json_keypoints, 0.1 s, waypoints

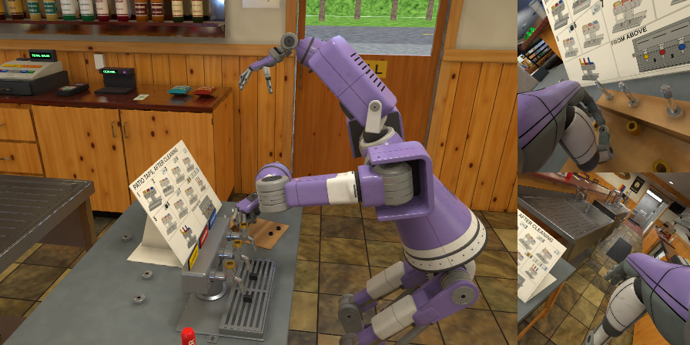R 523 -453 424, 12 7 -99, 98 12 12, 96, tips 15 -12 123, 21 106 124, 4 106 125, -13 107 122. L 507 -57 24, 10 7 -99, -78 -61 -12, 4, tips 18 -32 107, 19 -58 108, 7 -45 64, -10 -42 57. Base. Camera 283 1213 789, 12 -91 -40, -99 -14 0
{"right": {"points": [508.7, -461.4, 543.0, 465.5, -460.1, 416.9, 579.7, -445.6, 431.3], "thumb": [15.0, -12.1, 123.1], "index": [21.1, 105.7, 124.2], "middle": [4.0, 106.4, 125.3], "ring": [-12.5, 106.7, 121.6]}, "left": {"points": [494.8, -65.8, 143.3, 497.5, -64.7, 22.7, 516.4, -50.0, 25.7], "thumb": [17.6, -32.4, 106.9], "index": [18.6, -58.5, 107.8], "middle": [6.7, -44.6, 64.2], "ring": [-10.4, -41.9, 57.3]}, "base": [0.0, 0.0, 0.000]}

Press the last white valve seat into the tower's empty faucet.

{"right": {"points": [507.9, -460.5, 542.7, 465.0, -459.2, 416.5, 579.2, -445.6, 431.1], "thumb": [14.9, -12.0, 123.1], "index": [21.1, 105.6, 124.3], "ring": [-12.6, 106.7, 121.6]}, "left": {"points": [489.2, -21.5, 195.4, 491.0, -20.3, 75.0, 509.4, -12.6, 77.0], "thumb": [18.6, -35.0, 104.2], "index": [19.1, -54.7, 106.0], "middle": [6.7, -44.8, 63.9], "ring": [-10.3, -42.1, 56.9]}, "base": [0.0, 0.1, 0.000]}
